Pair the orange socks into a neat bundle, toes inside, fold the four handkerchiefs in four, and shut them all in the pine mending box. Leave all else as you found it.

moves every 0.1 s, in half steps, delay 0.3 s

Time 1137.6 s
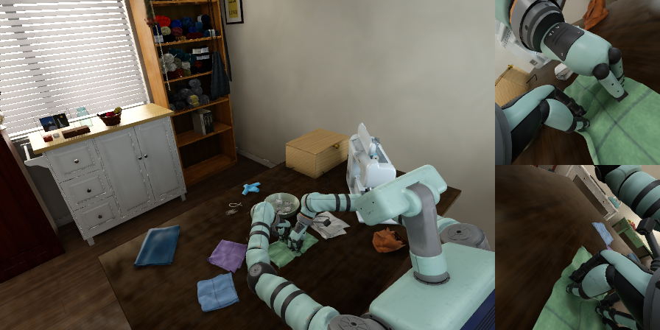C528 R535711453502600500417502444002t512529605i518542606m503546605e624670462 L524711469499600499417499444000t513470605i519458606m504459606e499670386

hold
Rt503514496m500496499
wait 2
Rt503515495i499493497m500496498
hold
R500502498 L500504498
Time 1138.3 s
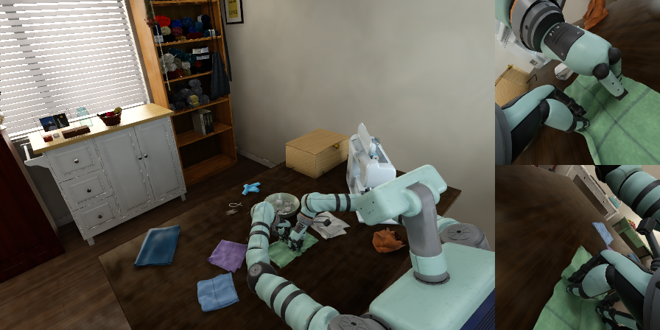C528 R535711453502600501417502444001t511530605i517541605m504545605e624670462 L524711469499600499417499444000t513470605i519457606m504459606e499670386

Ri500493497
hold
L500502498
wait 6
R502504500 L500504498
hold
R500502498
L500502498
hold
hold
hold
R502490500 L501490496
R502476500 L499476496
R500464498 L498464498
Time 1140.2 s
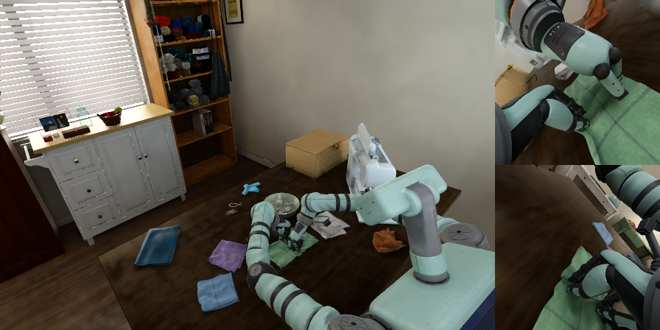C528 R535711453502600501417502444001t511530605i517541605m504545605e624670462 L524711469499600499417499444000t513470605i519458606m504459606e499670386

R501458496 L501458496
R501454496 L503456494
R502454498502502500500 L503454496500502500500
R502452500 L500452498
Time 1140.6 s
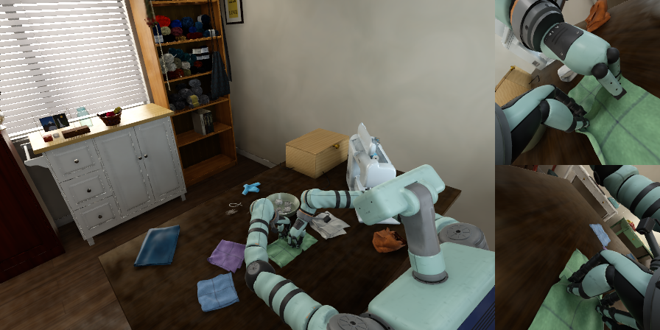C528 R535706453502600501417502444000t511530605i517541605m504545605e624668463 L523705469499600499417499444000t513470605i518458606m504459606e498668386

R502450498 L500450498
R502450498 L502448498
R504450501 L504450499
R506452501 L506452501
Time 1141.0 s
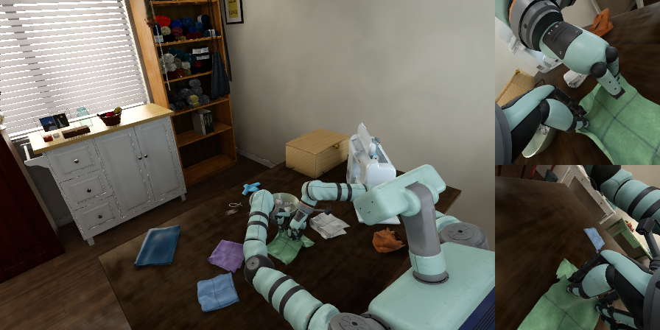C528 R535695453502600502417502445000t511530605i517541605m504545605e624662463 L523695469499600499416499445000t513470605i518458606m504459606e498663387

R508454502 L508454502
R511458504 L512458502
R515464507 L513464505
R517470509 L517470507
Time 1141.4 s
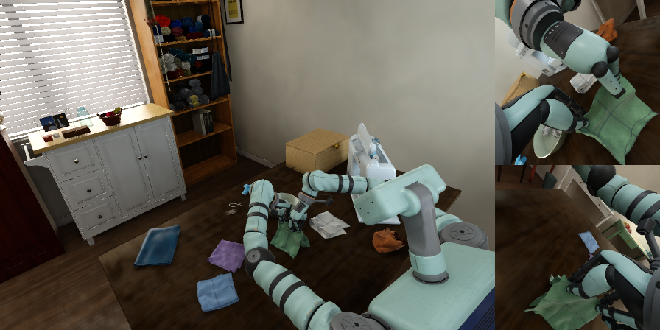C528 R536685454502600501417502445000t511530605i517541605m504545605e624656464 L524685469499600499416499445000t513470605i518458606m504459606e499657388

R517472509 L519474508
R511482504 L511482504
hold
L501498496
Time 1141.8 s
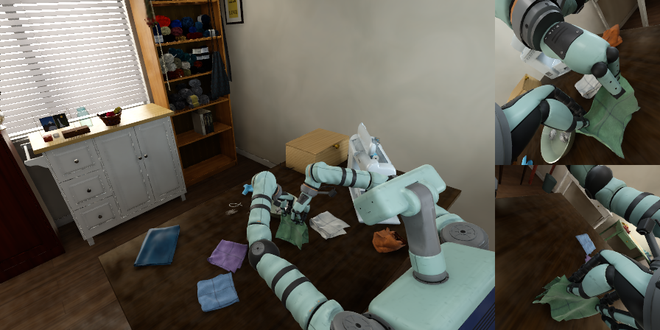C528 R539678456502600501417502445000t511530605i517541605m504545605e626652464 L527678471499600499416499445000t513470605i518458606m504459606e502652390

hold
hold
hold
hold
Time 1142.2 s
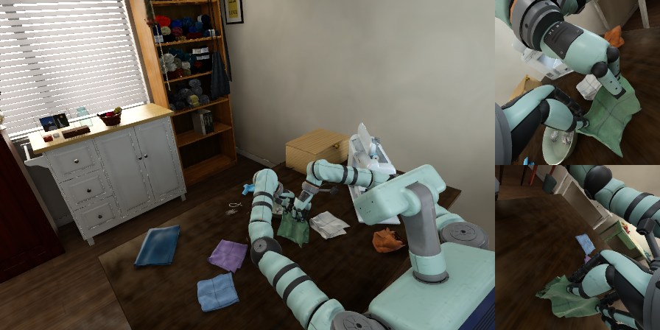C528 R540677456502600501417502445000t511530605i517541605m504545605e627650465 L528677472499600499416499445000t513470605i518458606m504459606e503651392

L501498494
hold
hold
hold
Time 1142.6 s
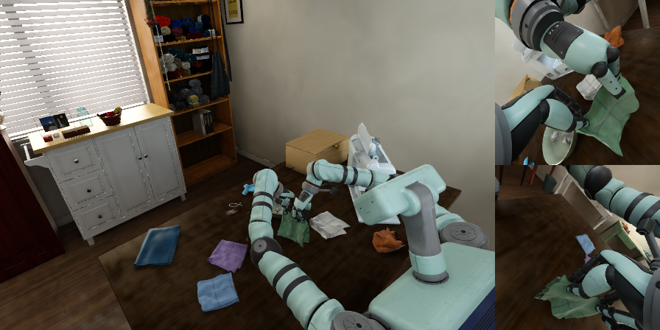C528 R540677456502600501417502445000t511530605i517541605m504545605e627650465 L528677472499600499416499445000t513470605i518458606m504459606e503651391

hold
hold
hold
hold
